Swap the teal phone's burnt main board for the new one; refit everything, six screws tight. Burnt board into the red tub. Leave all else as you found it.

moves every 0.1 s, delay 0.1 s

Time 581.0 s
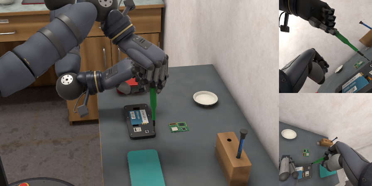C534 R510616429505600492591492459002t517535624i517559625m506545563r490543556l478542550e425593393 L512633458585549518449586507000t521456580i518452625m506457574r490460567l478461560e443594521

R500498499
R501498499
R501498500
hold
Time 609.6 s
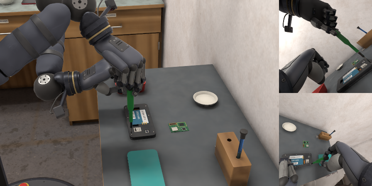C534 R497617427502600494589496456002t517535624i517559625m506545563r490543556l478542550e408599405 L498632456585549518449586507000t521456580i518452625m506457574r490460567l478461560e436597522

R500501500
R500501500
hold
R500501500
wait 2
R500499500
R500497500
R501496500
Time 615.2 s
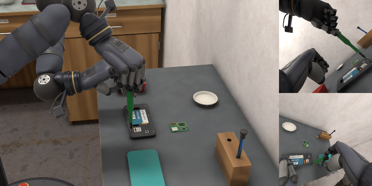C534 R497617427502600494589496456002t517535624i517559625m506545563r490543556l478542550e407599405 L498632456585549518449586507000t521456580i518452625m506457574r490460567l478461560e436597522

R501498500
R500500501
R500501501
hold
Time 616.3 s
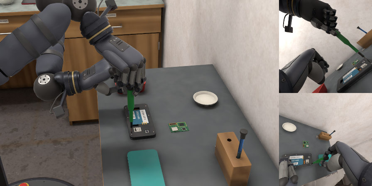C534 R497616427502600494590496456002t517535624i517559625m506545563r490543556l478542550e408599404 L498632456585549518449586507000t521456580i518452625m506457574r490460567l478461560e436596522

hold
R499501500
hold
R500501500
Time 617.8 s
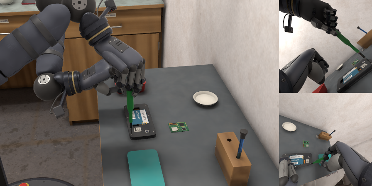C534 R497617427502600494590496456002t517535624i517559625m506545563r490543556l478542550e408599404 L498632456585549518449586507000t521456580i518452625m506457574r490460567l478461560e436596522

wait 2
R500499500
R500497500
R501497500
R502498500
R501500500
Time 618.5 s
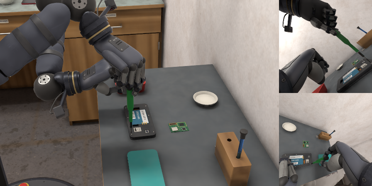C534 R497616427502600494590496456002t517535624i517559625m506545563r490543556l478542550e408599404 L498632456585549518449586507000t521456580i518452625m506457574r490460567l478461560e436596522

hold
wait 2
R500501500
hold
R499502500
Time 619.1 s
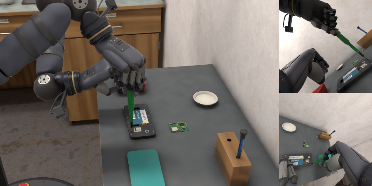C534 R497616427502600494590496456002t517535624i517559625m506545563r490543556l478542550e408599404 L498632456585549518449586507000t521456580i518452625m506457574r490460567l478461560e436596522

R499502500
R500502500
hold
hold
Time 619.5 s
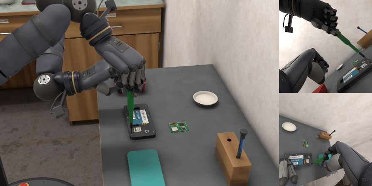C534 R497617427502600494589495456002t517535624i517559625m506545563r490543556l478542550e408599404 L498632456585549518449586507000t521456580i518452625m506457574r490460567l478461560e436596522

R500499500
R500497500
R500498500
R500500501
R499502501
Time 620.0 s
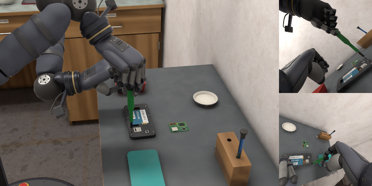C534 R497616427502600494589496456002t517535624i517559625m506545563r490543556l478542550e408599404 L498632456585549518449586507000t521456580i518452625m506457574r490460567l478461560e436596522

R500502500
R500502500
hold
hold
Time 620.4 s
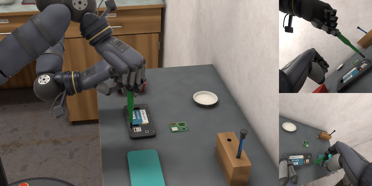C534 R497617427502600494589495456002t517535624i517559625m506545563r490543556l478542550e408599404 L498632456585549518449586507000t521456580i518452625m506457574r490460567l478461560e436596522

R500499500
R500498500
hold
R501500500
R500501500
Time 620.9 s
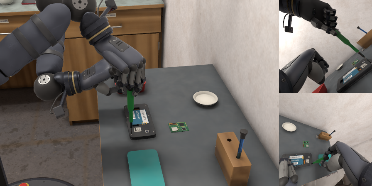C534 R497616427502600494590496456002t517535624i517559625m506545563r490543556l478542550e408599405 L498632456585549518449586507000t521456580i518452625m506457574r490460567l478461560e436596522

R500502500
hold
hold
R500502500
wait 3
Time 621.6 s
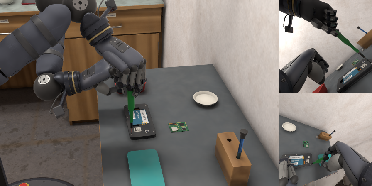C534 R497617427502600494589495456002t517535624i517559625m506545563r490543556l478542550e408599405 L498632456585549518449586507000t521456580i518452625m506457574r490460567l478461560e436596522

R500503500
hold
R499503499500498501500
R499503499500493501500
R499503499500486500500
R500503499500478500500
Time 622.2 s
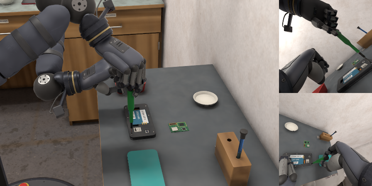C534 R497617427502600494592496462002t517535624i517559625m506545563r490543556l478542550e407598403 L498632456585549518449586507000t521456580i518452625m506457574r490460567l478461560e436596522

R500503498500471500500e497488459
R500503499500468501500
R500503499500468501500
R501503499500468500500
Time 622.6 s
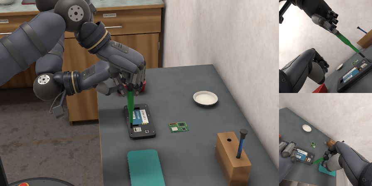C534 R497617427504600495600496503002t517535624i517559625m506545563r490543556l478542550e406594388 L498632456585549518449586507000t521456580i518452625m506457574r490460567l478461560e436597522

R501503499501467500500
R500503500501467501500
R500503499500469501500
R501503499500474500500
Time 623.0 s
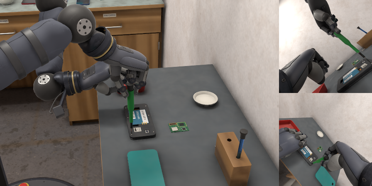C534 R498617427506600498585496553002t517535624i517559625m506545563r490543556l478542550e412582368 L498632456585549518449586507000t521456580i518452625m506457574r490460567l478461560e437597522

R501503499501481500500
R500503500501490500500
hold
R499503500500499501500
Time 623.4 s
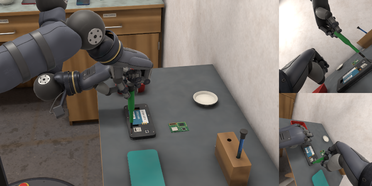C534 R498617427507600500574495567002t517535624i517559625m506545563r490543556l478542550e414578363 L498632456585549518449586507000t521456580i518452625m506457574r490460567l478461560e437597522

hold
hold
R500503499500493500500
R500503500500486500500
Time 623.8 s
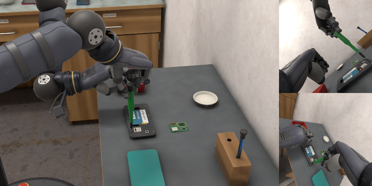C534 R498617427506600500573495568002t517535624i517559625m506545563r490543556l478542550e414578363 L498632456585549518449586507000t521456580i518452625m506457574r490460567l478461560e436597522

R500504500499478500500
R501503500499471500500
R501503499500468501500
R501503500500467501500
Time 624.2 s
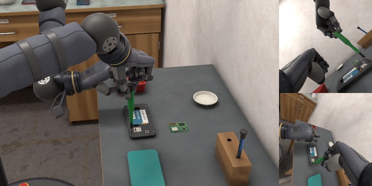C534 R498617427507600501545496589002t517535624i517559625m506545563r490543556l478542550e420573360 L498632456585549518449586507000t521456580i518452625m506457574r490460567l478461560e436597522

R500503500500467501500
R500503501500467500500
R500503500500467500500
R500503501500468501500
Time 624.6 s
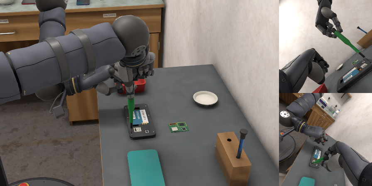C534 R498617427505600504493496600002t517535624i517559625m506545563r490543556l478542550e433570362 L498632456585549518449586507000t521456580i518452625m506457574r490460567l478461560e436597522

R500503500500474501500
R500503500500481500500
R500503500500489500500
hold
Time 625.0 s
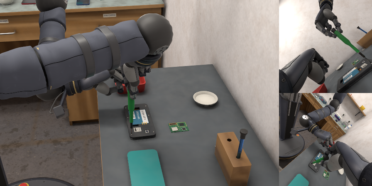C534 R498617428503600506466496594002t517535624i517559625m506545563r490543556l478542550e440570365 L498632456585549518449586507000t521456580i518452625m506457574r490460567l478461560e436597522

hold
hold
R499503500500493501500
R499503501500486500500
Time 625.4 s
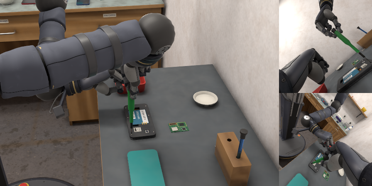C534 R498617427503600506464495593002t517535624i517559625m506545563r490543556l478542550e441570366 L498632456585549518449586507000t521456580i518452625m506457574r490460567l478461560e436597522

R500503501499478500500
R501503501499471500500
R500503501500468500500
R500503501500467500500
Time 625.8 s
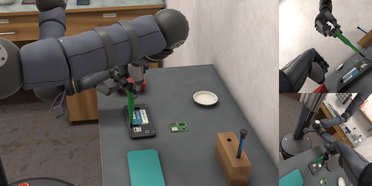C534 R498617428501600507430496571002t517535624i517559625m506545563r490543556l478542550e450568372 L498632456585549518449586507000t521456580i518452625m506457574r490460567l478461560e436597522

R500503501499467501500e527485515
R499503501499467501500e529476510
R500503500500467500500e528473509
R500503499500468500500e526474510
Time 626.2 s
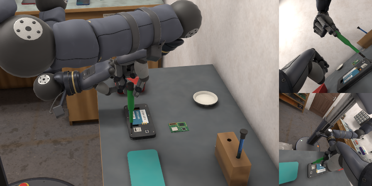C534 R498617428498600506407496536002t517535624i517559625m506545563r490543556l478542550e459562376 L498632456585549518449586507000t521456580i518452625m506457574r490460567l478461560e436596522

R499503500500474500500e520479509
R499503499499481500500e514485508
R499503499499490501500
R500503500
